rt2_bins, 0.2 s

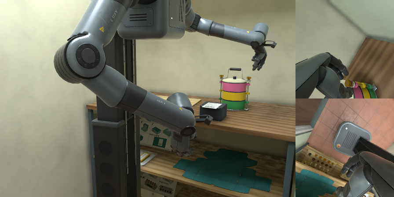R 189 -6 886, 14 92 -36, -29 -31 -91, 35, tips 17 21 124, 26 72 125, 6 73 124, -15 73 121. L 413 671 1104, -28 11 -95, -37 -93 0, 30, tips 17 -24 123, 26 -70 125, 6 -70 124, -13 -40 67. Base. Camera 356 -883 1244, -35 91 -21, 93 36 -1

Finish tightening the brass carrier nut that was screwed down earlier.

0 128 128 128 128 128 128 163 128 128 128 128 128 128 128 128 128 128 128 128 144 105 134 128 128 128 176 128 128 128 128 128 128 128 128 128 128 128 128 128 128 128
